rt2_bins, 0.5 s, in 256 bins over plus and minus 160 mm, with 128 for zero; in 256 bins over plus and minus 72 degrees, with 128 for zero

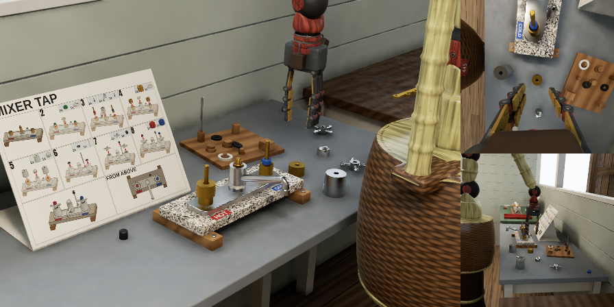R 457 29 157, -1 1 -100, 94 34 -1, 54. Base. Camera -808 1242 810, 72 -57 -40, -61 -80 4

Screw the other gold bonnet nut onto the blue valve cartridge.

0 128 128 66 128 128 128 150 128 128 128
